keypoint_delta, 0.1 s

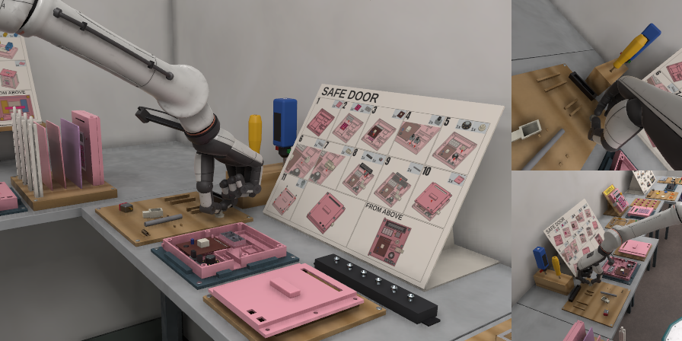R -66 354 1041, -1 100 0, 59 0 81, 0, tips 24 52 155, 26 78 157, 9 62 105, -14 57 93, -30 55 84. Base. Camera 362, 0 25 97, 100 -1 0

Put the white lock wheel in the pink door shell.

R500500500t501504498i501497498m500500495r500500496l501501497 B500500500
